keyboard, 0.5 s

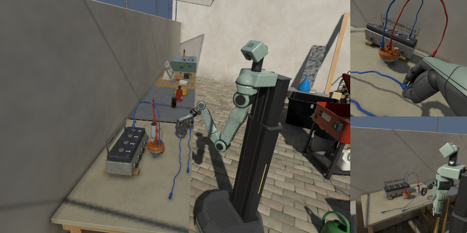R 86 765 1422, -8 95 -29, -100 -6 8, 10, tips 19 39 149, 31 68 150, 8 68 150, -13 52 67. Base. Camera 870, 2 40 91, 100 -4 0

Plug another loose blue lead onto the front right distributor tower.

> a34 r37 s32 k20 e4 j4 x10
